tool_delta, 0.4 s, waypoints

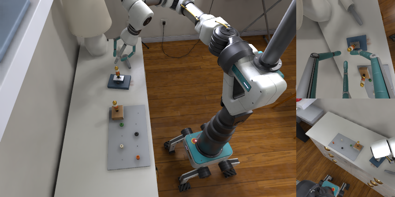R -168 683 716, -47 88 5, 59 36 -72, 36, tips 0 -25 199, 21 12 200, -20 12 199. Camera 1689, -1 83 56, 100 1 0

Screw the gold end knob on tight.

R503503491517485500499i501499500m500500500
